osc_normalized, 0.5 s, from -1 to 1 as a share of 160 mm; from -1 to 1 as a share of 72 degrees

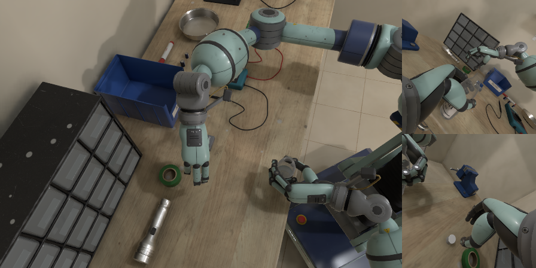R 629 -229 94, 17 3 -98, 37 93 10, 42, tips 15 19 125, 24 75 126, 6 75 125, -10 40 66. L 439 -150 78, 0 -95 -31, -100 0 -1, 18, tips 16 -29 124, 25 -61 124, 7 -63 124, -10 -43 56. Camera 671 58 771, -11 -48 -87, -90 42 -12

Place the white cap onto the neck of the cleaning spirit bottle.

[0.003, 0.003, -0.281, -0.017, 0.117, -0.090, 0.13, 0.000, 0.000, 0.000, 0.000, 0.000, 0.000, 0.000, 0.000, 0.000, 0.000, 0.000, 0.000, 0.000, 0.000, 0.000, 0.000, 0.000, 0.000, 0.93, 0.000, 0.000, 0.000, 0.000, 0.000, 0.000, 0.000, 0.000, 0.000, 0.000, 0.000, 0.000]
